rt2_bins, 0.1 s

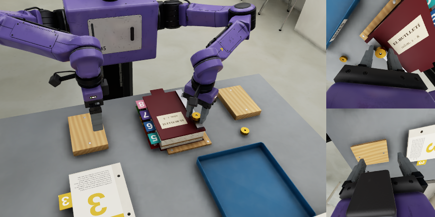R 470 -143 136, 0 0 -100, 100 -1 0, 94. L 510 178 83, -1 0 -100, -80 -60 0, 40. Base. Camera 1090 -183 726, -68 28 -68, 33 94 6

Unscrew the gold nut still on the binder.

0 128 128 128 128 128 128 0 128 128 128 128 128 133 255 128 128 128
